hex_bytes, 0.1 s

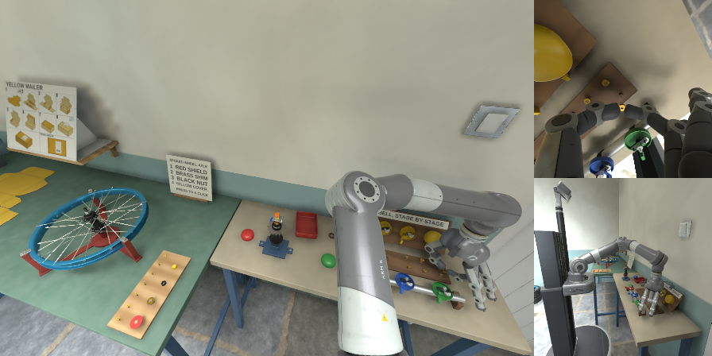R 594 685 365, 4 100 -8, 45 -9 -89, 5, tips 0 -16 158, 30 111 168, 0 12 160, -30 111 168. Base. Camera 734, 0 62 78, 100 0 0

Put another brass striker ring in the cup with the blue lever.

7227D875480E7E790AFFF8008008008007F380A800800800800800800800800800
